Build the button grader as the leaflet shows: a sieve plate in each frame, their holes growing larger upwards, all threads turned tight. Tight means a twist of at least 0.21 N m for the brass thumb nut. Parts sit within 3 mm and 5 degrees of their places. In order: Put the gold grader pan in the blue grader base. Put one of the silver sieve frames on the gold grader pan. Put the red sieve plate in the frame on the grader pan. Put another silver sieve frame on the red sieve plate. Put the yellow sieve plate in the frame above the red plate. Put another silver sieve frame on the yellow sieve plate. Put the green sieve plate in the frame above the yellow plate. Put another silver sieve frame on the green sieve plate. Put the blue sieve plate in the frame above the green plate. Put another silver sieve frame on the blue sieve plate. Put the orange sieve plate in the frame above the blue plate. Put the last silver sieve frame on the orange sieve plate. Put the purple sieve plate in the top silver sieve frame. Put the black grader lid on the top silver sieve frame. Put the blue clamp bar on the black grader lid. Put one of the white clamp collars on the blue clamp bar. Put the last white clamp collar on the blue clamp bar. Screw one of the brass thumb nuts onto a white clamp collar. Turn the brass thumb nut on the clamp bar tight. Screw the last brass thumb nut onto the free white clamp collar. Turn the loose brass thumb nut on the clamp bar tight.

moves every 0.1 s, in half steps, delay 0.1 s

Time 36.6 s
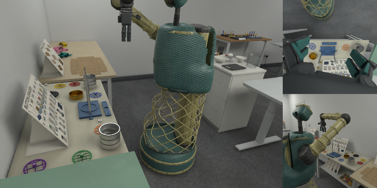C526 R483554547499600500504500400112e459508664

hold
B500500502
B500500507
B500500515
B500500523
R501500498 B500500531
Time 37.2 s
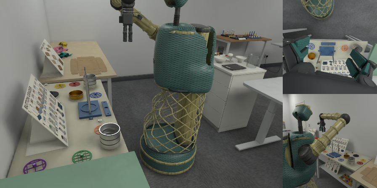C526 R486554543499600500508500400112e457508660

R501500498 B500500538
B500500545
R501500498 B500500551
B500500558
R501500498 B500500563
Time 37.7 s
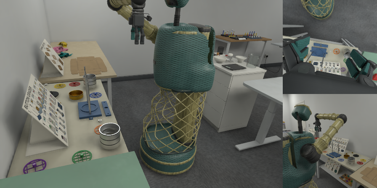C526 R503554528499600500525500403112e455508637

B500500568
R501500498 B500500572
B500500576
R503500500 B500500579
B500500581
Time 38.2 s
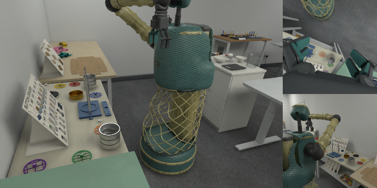C526 R531554512500600500548500412112e457508610

B500500583
B500500585
B500500585
B500500585
B500500583
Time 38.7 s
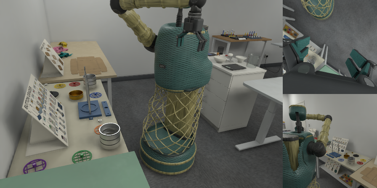C526 R576554502500600500575500434112e474508566

B500500582
B500500579
B500500576
B500500572
B500500568
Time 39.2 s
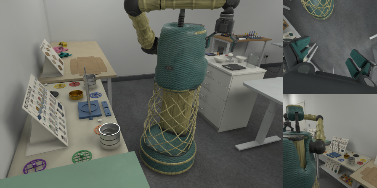C526 R610554505500600499590500456112e493508543

B500500563
B500500557
B500500550
R497498500 B500500544
B500500537
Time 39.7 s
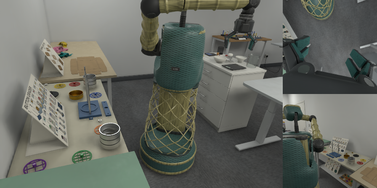C526 R639554515500600499597500477112e519508523

B500500530
B500500523
B500500515
R498500499 B500500507
B504500502
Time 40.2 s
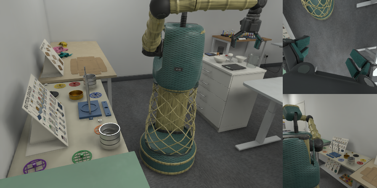C526 R647554519500600499599500485112e527508519

B514500500
B526500500
B537500500
B547500500
R498500499 B556500500
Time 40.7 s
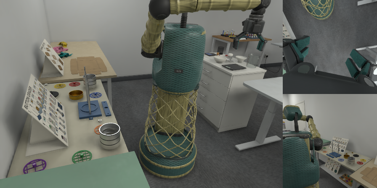C526 R645554507500600499599500485112e526508508

B561500501
B564500501
B565500501
B563500501
B558500501
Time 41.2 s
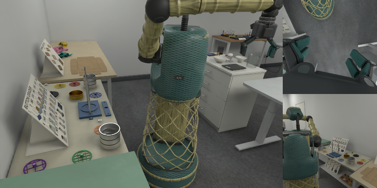C526 R640554474500600499599500485112e521508476

B550500501
B541500501
B530500500
B518500500
B507500499
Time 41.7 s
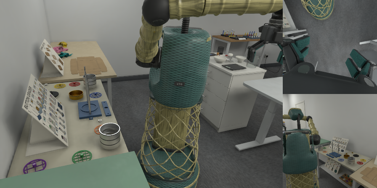C526 R637554451500600500599500485112e517508450

B500500493
B499500483
B499500472
B500500462
R497500500 B500500453
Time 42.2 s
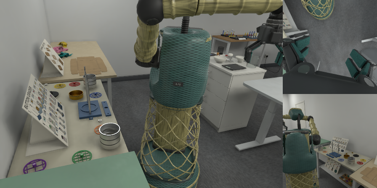C526 R630554448500600499598500480112e512508453

B499500446
B499500439
B500500432
R498498499 B500500426
B500500422
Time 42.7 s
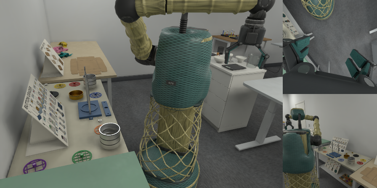C526 R603554438500600499591500458112e490508468

B500500420
B500500418
B500500418
B500500420
B500500423
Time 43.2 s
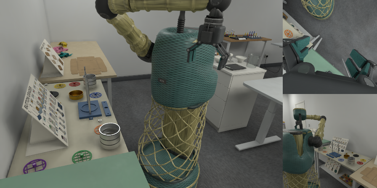C526 R563554434500600500574500433112e464508496

B500500427
B500500431
B500500438
B500500445
B500500453
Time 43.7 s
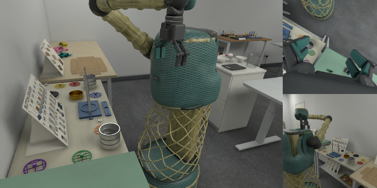C526 R530554441500600500555500416112e450508527

B500500462
R503500500 B500500472
B500500482
R504500498
hold
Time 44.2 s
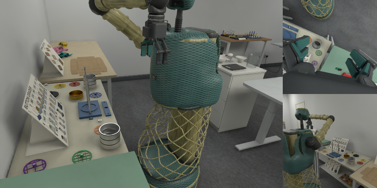C526 R517554446500600500545500411112e446508543

hold
hold
hold
hold
R500502500e498496499
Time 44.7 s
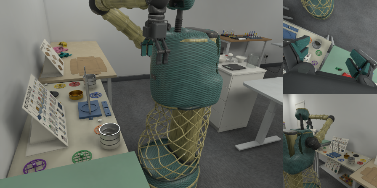C526 R517554446499600500545500411112e446508543

Re494490498
Re493484496
Re493480496
Re491478495
Re491476495
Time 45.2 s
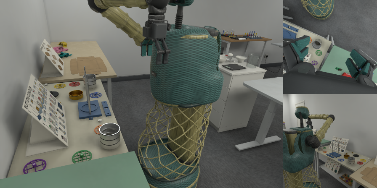C526 R517554446499600500546500411112e444503542

Re493478496
R502500501e494480495
R502498501e495484496
Re497488497
hold
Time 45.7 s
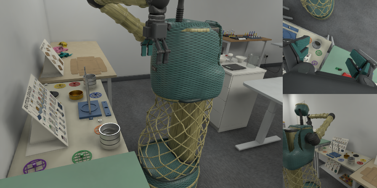C526 R517554446499600500545500411112e443498541

hold
hold
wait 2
R497502500
R489506501502502501500e499494504
R479512503503504503500e499488510
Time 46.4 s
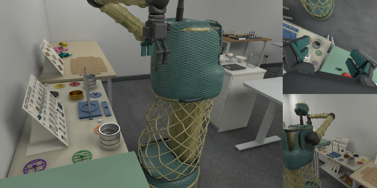C526 R517555446499600500545500411112e443498541

R469516505502504504500e500482518
R457522508502506504500e498482524
R444524510503508505500e498478530
R432528516505510507500e500474534
R422530521505512507500e499470541
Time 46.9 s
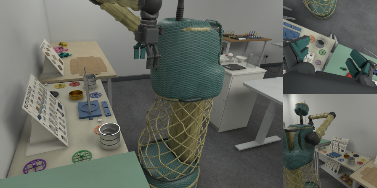C526 R507559447496600502541504409112e442494546

R413530526505512507500e501466545
R399532532508514506500e501462551
R390530540506518508500e503460555
R382528549505520507500e505460562
R377526558505520507500e507460566
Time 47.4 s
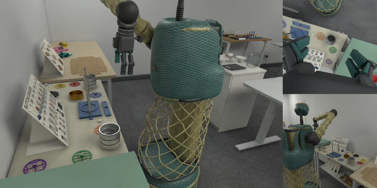C526 R482568455491599509528511405112e442485559

R371522569505522507500e509458570
R367518579503524505500e510458574
R366514591502524504500e514460580
R368510600502526504500e517462582
R370508610500526503500e518464581
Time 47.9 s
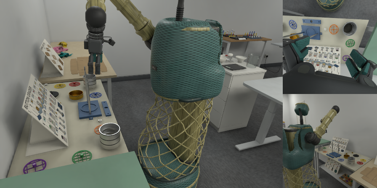C526 R443575477490598514505515401112e444473583

R376506615500526503500e520466582
R382504623499526502500e521470583
R391502628496528502500e523474585
R402502632496528502500e525476584
R413504633494526500500e526480580
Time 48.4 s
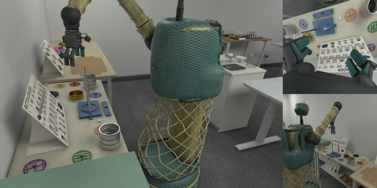C526 R414576506493599514483513402112e448467602

R423504631494524500500e526482577
R434506628494524500500e526486574
R443508622493524499500e526490569
R453510615494522498500e525494563
R462510607496520499500e522496558
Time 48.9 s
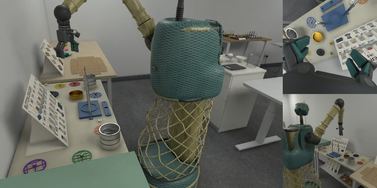C526 R394578541497600508461506408112e454464624

R470512598496518499500e520498554
R477510586494516500500e520498548
R484512575496514499500e519498540
R488510563496512499500e514500533
R491510550496508499500e512500526
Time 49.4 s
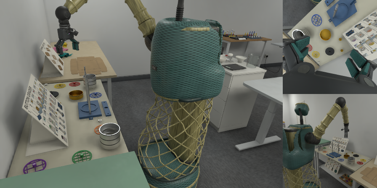C526 R386581566499600503446502416112e459464639

R493506539497506500500
R496506526500506500500
R498502514
hold
hold
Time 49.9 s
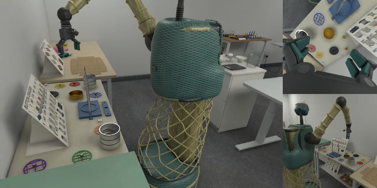C526 R384583576500600500441500419112e461464645

hold
hold
R501522498e485514511
R503548500e469530521
R503578503e458534509
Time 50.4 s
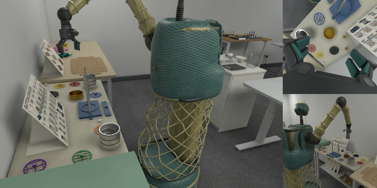C526 R384585576500600500441500419112e460465645

R502596504e454530490
R504606501e451530477
R504606501e451532471
R503606503e449534467
R503606503e447536463
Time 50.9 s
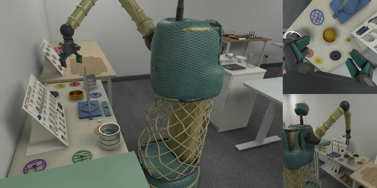C526 R385613577500600501441501419112e445476641

R504606501e447538460
R503604500e447542458
R502602501e447546458
R500598503e450546457
R502578501e460538464
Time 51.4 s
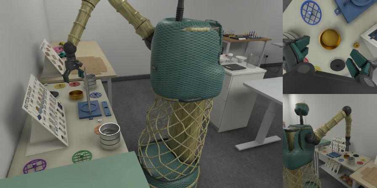C526 R385639577500600500441501419112e433485632

R503552500e475526474
R503524500499498502500e489512485
Re497504495
hold
hold
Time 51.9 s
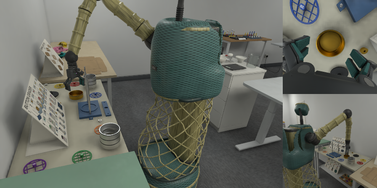C526 R385651577500600500442500419112e427492626

R500518497
R501540496
R501554496
R500554497
R501544498e479526469
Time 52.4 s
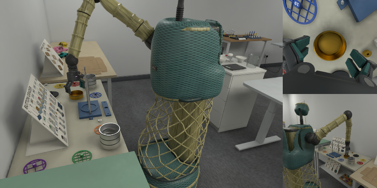C526 R385659577500600500442500419112e423496622

R501532498
R501516498
hold
hold
hold
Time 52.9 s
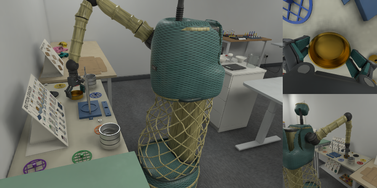C526 R385666576500600500442500419112e419501618

R500500500500500500460
R500500500500500500460
R500500500500500500460
R500498500500500500460
R500498500500500500490
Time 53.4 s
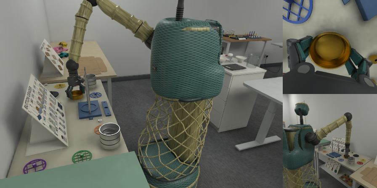C526 R385666576500600500442500419102e419501618

R501498498500500500490
R501492498500500500490
R501476498
R500454500
R500426500e535454533
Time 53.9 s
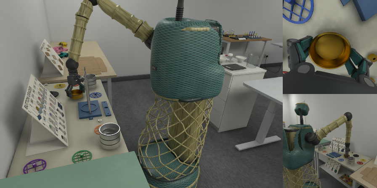C526 R385662577500600500442500419102e421498621

R503402500
R503392497
R501390498e554446548
R498392499e554448541
R500392497
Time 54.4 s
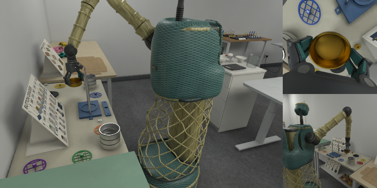C526 R385634577500600500442500419102e435483633

R504392493
R510394488e554458530
R518398476e553456511
R527402462e550458503
R536410452e546460495
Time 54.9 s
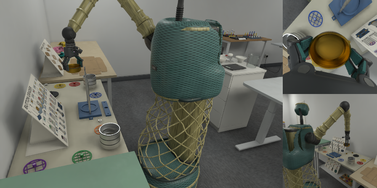C526 R388609573500600500442500419102e447473640

R544418445e543462487
R550430438e538468483
R554438430e521486500
R556446427e502502513
R559454427e485518521
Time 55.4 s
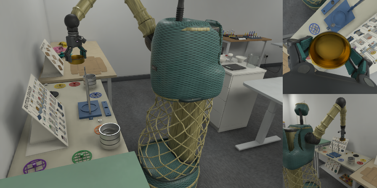C526 R403588555499600500442500419102e458464639

R562462424e478520510
R563470420e473520498
R562488421e476508472
R557514430e483498449
R537532453e486498451
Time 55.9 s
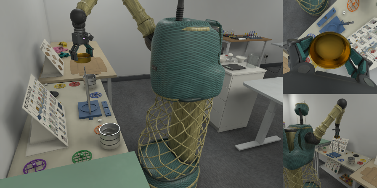C526 R419584536499600501442500419102e453466634

R518538479e485506469
R504526495e489508488
hold
hold
hold
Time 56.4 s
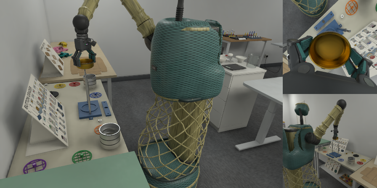C526 R421589533500600500442500419102e451467630

hold
hold
R498518499
R500542497
R500570494e473514461
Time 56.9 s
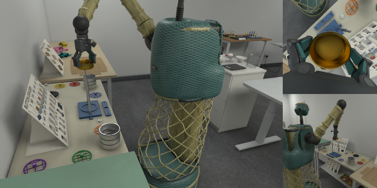C526 R421592533500600500442500419102e451467629

R500586494500502500500e467518449
R500596497e463524445
R502598501e463528445
R500598503e463530442
R502598501e464534438
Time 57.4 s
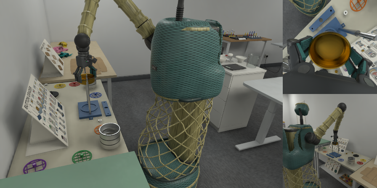C526 R420617532500600500441500419102e441473616

R502598501e465536433
R503598500e466540429
R500596500e467542428
R500590500e471542429
R502568501e480534443
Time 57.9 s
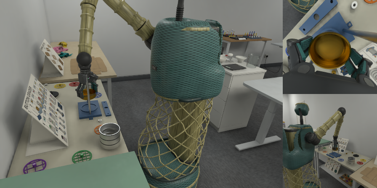C526 R420644532500600500441500419102e432484598

R502544501e490522460
R502520501
hold
hold
hold
hold
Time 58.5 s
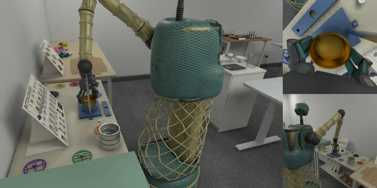C526 R421652532500600500441500419102e429489589

R500518497
R500536497
R500542500
R500534500
R502522501
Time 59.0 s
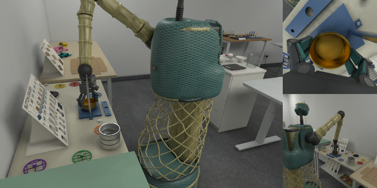C526 R420659532500600500441500419102e427493584

R503514500e500508479
R501506498e502504486
R500502500e501502496
Re500502500
hold
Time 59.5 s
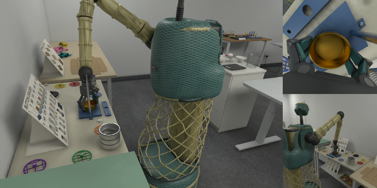C526 R421662532500600500441500419102e426495580

hold
hold
R498502499500500500510
hold
hold
hold
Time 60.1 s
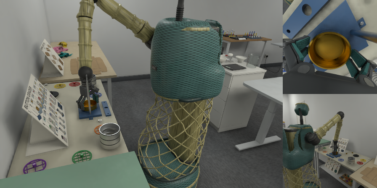C526 R420663532500600500441500419112e426495580

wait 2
R500476500
R501448498
R503416500e521454565
R503400500e529446577
R501390498e533448585
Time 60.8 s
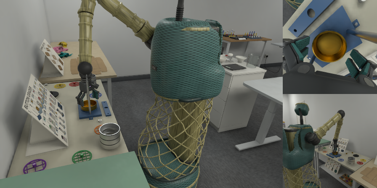C526 R420652532500600500441500419112e428489589

R500388500e536452588
R500388500501500498500e538456582
R501388498e539462578
R500388497e539464572
R500390497e541466566
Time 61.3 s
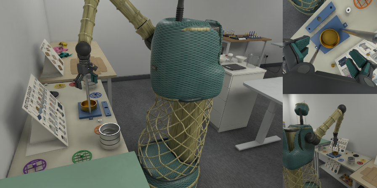C526 R420623532500600500441500419112e438476611

R502390494e542470556
R510396482e539472541
R526420454e529474496
R542452426e519476450
R553484406e512482418
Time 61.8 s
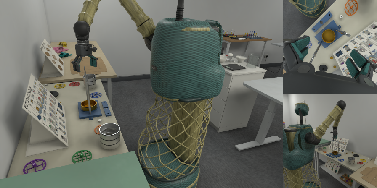C526 R423595528500600500441500419112e449468622

R554504402e506490406
R555514405e505496402
R556518406e505500402
R557518402e507504401
R557520402e512508403
